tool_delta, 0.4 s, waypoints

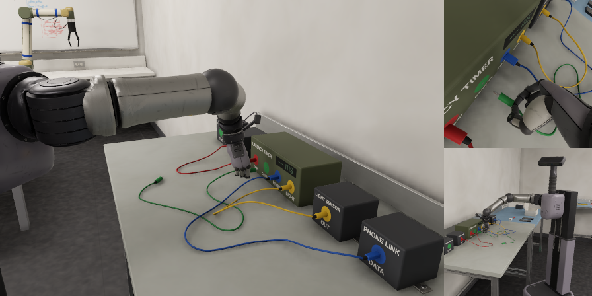R 65 437 996, 10 85 52, 20 49 -85, 0, tips 14 30 90, 16 44 91, 6 38 53, -8 36 47. Base. Camera 1292, 0 33 94, 100 1 0

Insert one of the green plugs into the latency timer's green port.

R506499500500500500500t501511495i502490494m500500500r500500500
